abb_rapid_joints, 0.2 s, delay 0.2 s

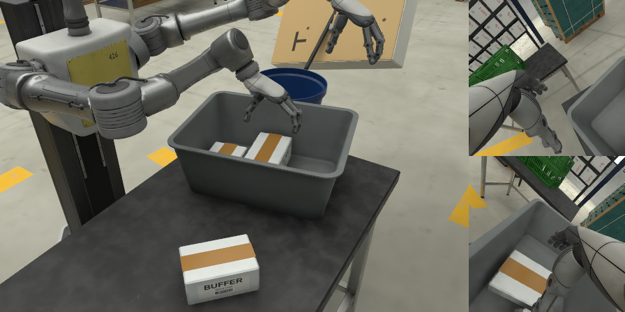R joints 94 24 -73 102 59 -85 85, 627 144 925, 0 0 -100, 98 22 0, 104, tips 8 -19 128, 25 121 130, 6 122 130, -11 122 126. L joints 92 62 -58 84 76 -85 43, 766 299 1096, 0 0 -100, -100 -1 0, 104, tips 9 10 133, 25 -112 135, 7 -113 135, -11 -113 131. Torso joints 541. Camera 1107 -702 1474, -48 67 -56, 82 57 -3
T_ROB_R: MoveAbsJ [94.5,24.0,-73.0,101.6,59.1,-85.5,85.5], vmax, fine, tool0;
T_ROB_R: g_MoveTo 103.7;
T_ROB_R: Set_thumb [7.8,-18.8,127.9];
T_ROB_R: Set_index [25.2,120.7,129.9];
T_ROB_R: Set_middle [6.2,121.5,130.3];
T_ROB_R: Set_ring [-11.2,121.8,126.2];
T_ROB_L: MoveAbsJ [91.7,61.5,-57.5,84.2,75.8,-84.8,42.6], vmax, fine, tool0;
T_ROB_L: g_MoveTo 103.7;
T_ROB_L: Set_thumb [8.8,9.9,133.1];
T_ROB_L: Set_index [24.9,-112.4,134.9];
T_ROB_L: Set_middle [6.5,-112.6,135.3];
T_ROB_L: Set_ring [-11.3,-113.2,131.3];
Set_torso [541.3];

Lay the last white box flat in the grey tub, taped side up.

T_ROB_R: MoveAbsJ [95.9,32.7,-68.9,104.1,63.9,-92.3,87.8], vmax, fine, tool0;
T_ROB_R: Set_thumb [7.3,-21.0,126.9];
T_ROB_R: Set_index [25.1,122.5,128.9];
T_ROB_R: Set_middle [6.2,123.6,128.9];
T_ROB_R: Set_ring [-11.1,123.6,124.7];
T_ROB_L: MoveAbsJ [91.5,61.6,-57.6,84.3,75.7,-84.6,42.7], vmax, fine, tool0;
Set_torso [543.2];
